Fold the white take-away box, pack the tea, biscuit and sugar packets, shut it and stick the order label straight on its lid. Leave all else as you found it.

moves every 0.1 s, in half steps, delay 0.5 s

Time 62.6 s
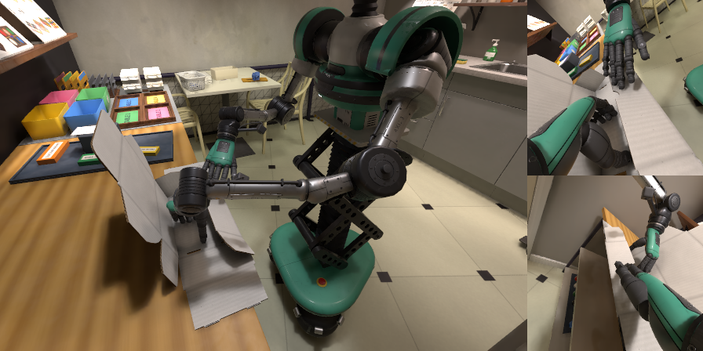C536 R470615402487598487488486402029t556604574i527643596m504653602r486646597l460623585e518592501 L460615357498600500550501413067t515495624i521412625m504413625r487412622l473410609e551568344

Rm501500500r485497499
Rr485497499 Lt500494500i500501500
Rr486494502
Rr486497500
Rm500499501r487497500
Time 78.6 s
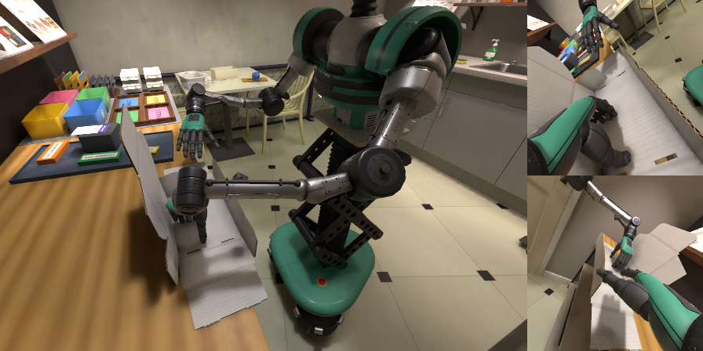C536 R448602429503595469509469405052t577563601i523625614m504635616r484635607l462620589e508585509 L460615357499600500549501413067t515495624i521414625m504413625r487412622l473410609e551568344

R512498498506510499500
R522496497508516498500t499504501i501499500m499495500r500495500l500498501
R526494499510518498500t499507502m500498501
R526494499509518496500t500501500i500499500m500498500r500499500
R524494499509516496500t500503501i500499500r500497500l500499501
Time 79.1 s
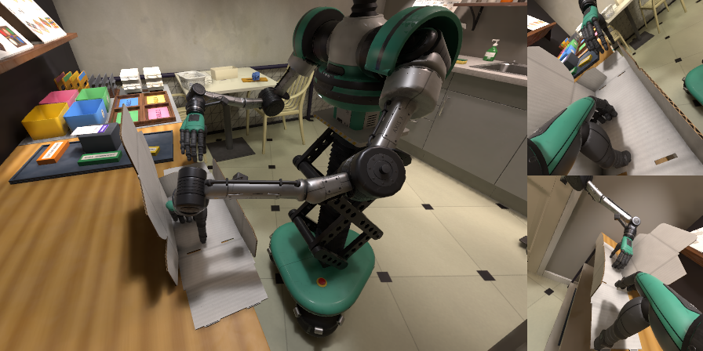C536 R448602429503595469509469405096t517489623i520601626m504606625r487608621l471606601e508585509 L460615357499600500549501413067t515495624i521414625m504413625r487412622l473410609e551568344

R524494499508516498500t500511502i500494501m500496500r500494500l500496502
R524494497508518498500t500501500i500499500m500499500r500499500l500503499
R526494497510518498500t500500499i500497500m500495500r500496500l500499500
R526494497510518498500t500498498i500498499m500495500r500496500l500499501
R524494499510518498500t500501499m500495500l500495503
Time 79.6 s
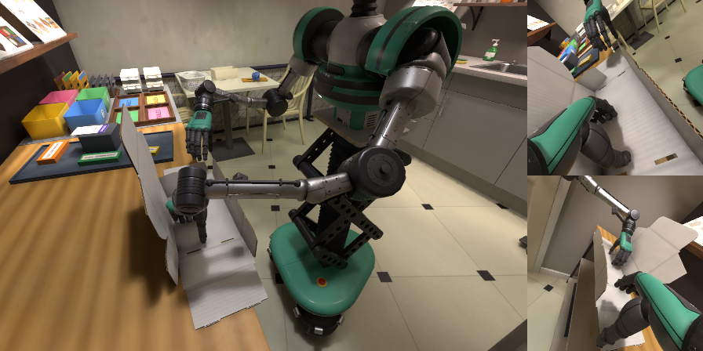C536 R454601429500597475495475403092t515494625i521600626m504602626r488602622l472601604e513587513 L460615357499600500549501413067t515495624i521414625m504413625r487412622l473410609e551568344

R524494499509516496500t500504500i500497500m500495500r500495500l500494503
R524494499509516496500t500505500i500495500m500495500r500495500l501492503
R524494497510518498500t500505500i500495500m500495500r500495500l501496502
R526492497510518498500t500504500i500496500m500495500r500495500l500497501
R526494497510516498500t500505500i500495500m500495500r500496500l500496501e512508491
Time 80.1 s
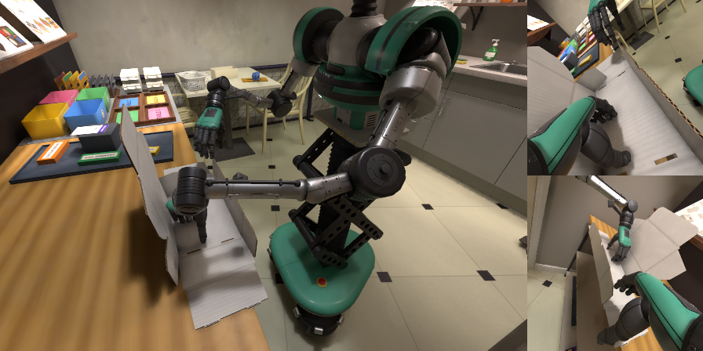C536 R461599430498598482479482404084t515497625i521595626m504596625r488596622l472599605e518589516 L460615357499600500549501413067t515495624i521414625m504413625r487412622l473410609e551568344

R524494499510516498500i500495500m500495500r500495500l500495500
R524494499510518498500t500504500i500495500m500495500r500496500l500498500
R524492499510518498500t500504500i500495500m500495500r500495500l499501499
R524494497509518496500t500504500i500495500m500495500r500496500l499503498
R519506494507514496500t500504500l499504498
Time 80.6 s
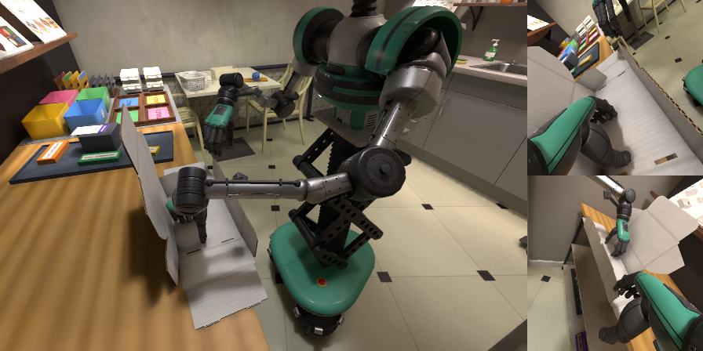C536 R469597430498600490464491407070t515504624i521589625m504589625r488588622l473591609e521590516 L460615357499600500549501413067t515495624i521414625m504413625r487412622l473410609e551568344

R508530488t500504500i500498500l499504498
R497552484t500508500i500496500m500498500l499500498
R492560483t500501500i500499500m499500500l499504499
R483548485t499500500l499500499
R461524492t500498500m500501500l499501499
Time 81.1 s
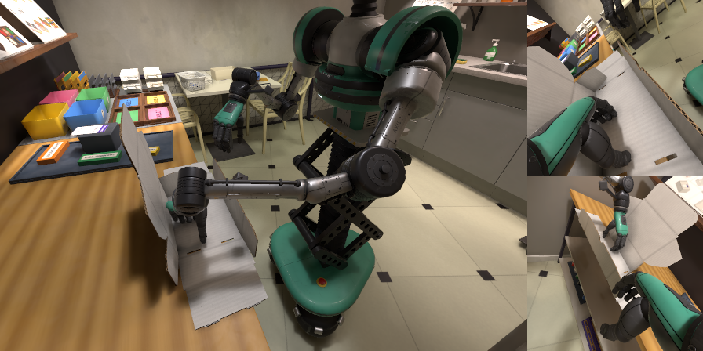C536 R476595431500600498449498414056t515510624i521581625m504581625r488581622l473582611e523592514 L460615357499600500549501413067t515495624i521414625m504413625r487412622l473410609e551568344

R443502492500504500500i500501500
R440496486500510500500l500499499
R444494477500516500500
R449496470500518502500
R455496462500518502500
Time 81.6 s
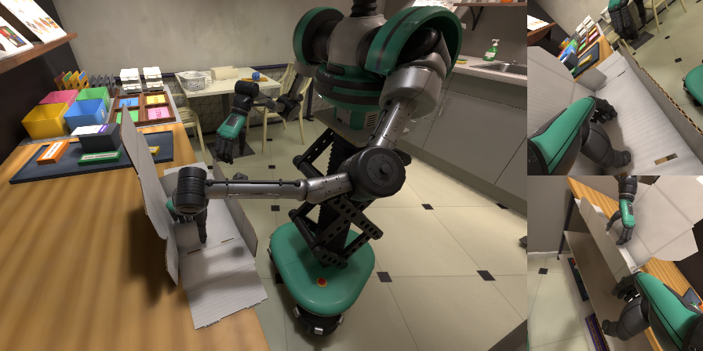C536 R477604429501600500447500415048t515515624i521578625m504579625r488580622l473585610e527593514 L460615357499600500549501413067t515495624i521414625m504413625r487412622l473410609e551568344

R459498453500518500500
R468498444500522500500m499505500e468486456
R482500436500528502500m499509501e462480463
R494502434500532502500m500512502e460478466
R504502432500534500500m501514502e463478461 Lm500499501
